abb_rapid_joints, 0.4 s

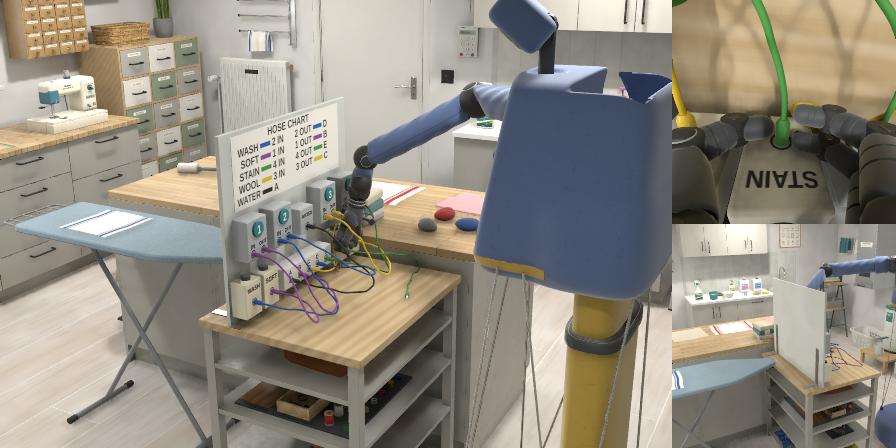R joints 85 47 -115 76 -49 0 29, 899 -448 76, 20 7 -98, -5 100 6, 17, tips 0 -21 158, 15 18 159, -15 19 159. Torso joints 883. Base. Camera -576 1977 1134, 50 -80 -32, -85 -52 -2
MoveAbsJ [84.5,46.6,-114.5,76.2,-49.3,-0.4,29.1], vmax, fine, tool0;
g_MoveTo 17.3;
Set_thumb [0.0,-21.4,157.7];
Set_index [15.2,17.8,159.5];
Set_middle [-15.2,19.1,159.4];
Set_torso [883.4];
Set_base [0.0,0.0,0.0];

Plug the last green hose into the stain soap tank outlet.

MoveAbsJ [84.9,47.9,-114.3,78.8,-50.7,-1.1,30.1], vmax, fine, tool0;
g_MoveTo 29.0;
Set_thumb [0.0,-26.2,158.7];
Set_index [15.2,23.7,159.7];
Set_middle [-15.2,27.5,159.8];
